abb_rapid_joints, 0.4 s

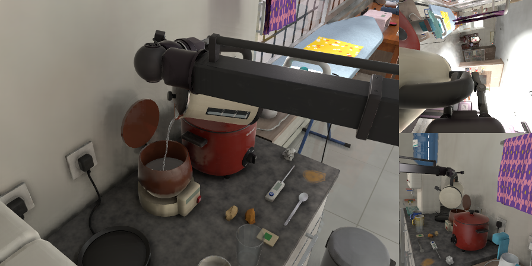R joints 78 257 268 -83 -108 8, 63 -963 465, -99 11 -12, -11 12 99, 23. Torso joints 851. Camera 705 -536 779, -65 -48 -59, -60 80 0
MoveAbsJ [78.2,257.1,268.0,-82.5,-108.3,8.3], vmax, fine, tool0;
g_MoveTo 22.7;
Set_torso [850.6];

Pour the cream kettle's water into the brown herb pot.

MoveAbsJ [78.3,258.9,269.7,-85.6,-108.5,5.8], vmax, fine, tool0;
g_MoveTo 0.0;
Set_torso [849.4];
